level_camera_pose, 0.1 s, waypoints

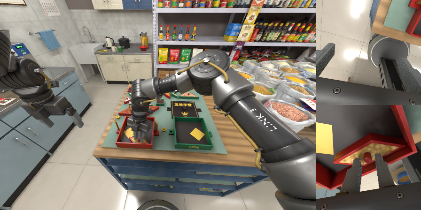R -102 503 303, -11 96 -26, 92 0 -39, 24. L -364 329 260, 0 100 0, 100 0 0, 110. Base. Camera 572, 0 66 75, 100 0 0
R475626326489596474592500461024 L409582315500600500600500500110 B500500500

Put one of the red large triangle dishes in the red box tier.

R475612326
